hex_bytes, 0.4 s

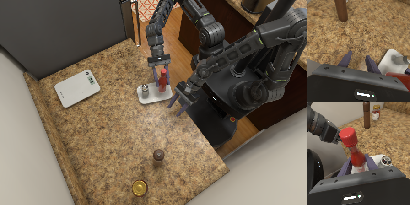R 46 855 500, 18 62 -76, -97 0 -23, 46. L 103 888 366, -42 83 -37, -65 1 76, 51. Camera 958, 0 91 42, 100 0 0

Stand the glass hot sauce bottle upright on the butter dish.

6F47AA811800800800B0780080080080080080088E
